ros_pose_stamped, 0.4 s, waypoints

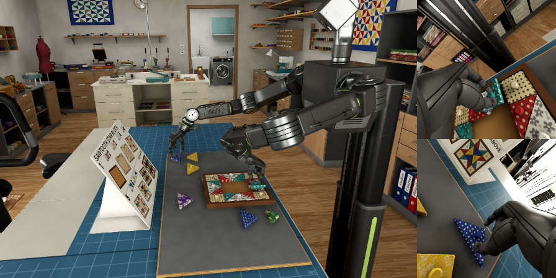R 663 -345 46, 0 0 -100, 94 34 0, 24, tips 12 14 104, 13 64 106, 6 37 62, -9 34 55, -18 33 50. L 355 39 63, 0 1 -100, 98 19 0, 4, tips 13 -26 105, 14 -48 106, 5 -37 55, -9 -35 48, -18 -34 44. Base. Camera 636 1031 597, -9 -94 -33, -99 10 -2
right_pose: {position: {x: 0.6629, y: -0.3450, z: 0.0459}, orientation: {x: 0.574, y: 0.819, z: 0.000, w: 0.002}}
right_gripper: {position: 0.0241}
right_thumb: {thumb_x: 0.0124, thumb_y: 0.0138, thumb_z: 0.1044}
right_index: {index_x: 0.0127, index_y: 0.0644, index_z: 0.1057}
right_middle: {middle_x: 0.0056, middle_y: 0.0365, middle_z: 0.0619}
right_ring: {ring_x: -0.0085, ring_y: 0.0339, ring_z: 0.0552}
right_little: {little_x: -0.0183, little_y: 0.0331, little_z: 0.0497}
left_pose: {position: {x: 0.3552, y: 0.0385, z: 0.0631}, orientation: {x: -0.636, y: -0.772, z: -0.001, w: 0.003}}
left_gripper: {position: 0.0039}
left_thumb: {thumb_x: 0.0129, thumb_y: -0.0260, thumb_z: 0.1046}
left_index: {index_x: 0.0140, index_y: -0.0478, index_z: 0.1057}
left_middle: {middle_x: 0.0050, middle_y: -0.0373, middle_z: 0.0546}
left_ring: {ring_x: -0.0089, ring_y: -0.0353, ring_z: 0.0483}
left_little: {little_x: -0.0181, little_y: -0.0343, little_z: 0.0440}
base: {forward: 0.0000, left: 0.0000, turn_left: 0.000}

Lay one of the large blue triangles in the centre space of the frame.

right_pose: {position: {x: 0.6623, y: -0.3448, z: 0.0383}, orientation: {x: 0.577, y: 0.816, z: 0.000, w: 0.001}}
right_gripper: {position: 0.0128}
right_thumb: {thumb_x: 0.0125, thumb_y: 0.0208, thumb_z: 0.1044}
right_index: {index_x: 0.0127, index_y: 0.0538, index_z: 0.1058}
right_middle: {middle_x: 0.0056, middle_y: 0.0363, middle_z: 0.0616}
right_ring: {ring_x: -0.0086, ring_y: 0.0338, ring_z: 0.0552}
right_little: {little_x: -0.0178, little_y: 0.0331, little_z: 0.0493}
left_pose: {position: {x: 0.3574, y: 0.0382, z: 0.0550}, orientation: {x: -0.624, y: -0.781, z: 0.005, w: -0.008}}
left_gripper: {position: 0.0004}
left_thumb: {thumb_x: 0.0137, thumb_y: -0.0338, thumb_z: 0.1027}
left_index: {index_x: 0.0150, index_y: -0.0402, index_z: 0.1033}
left_middle: {middle_x: 0.0049, middle_y: -0.0372, middle_z: 0.0552}
left_ring: {ring_x: -0.0090, ring_y: -0.0354, ring_z: 0.0481}
left_little: {little_x: -0.0179, little_y: -0.0343, little_z: 0.0439}
base: {forward: 0.0001, left: 0.0000, turn_left: 0.000}
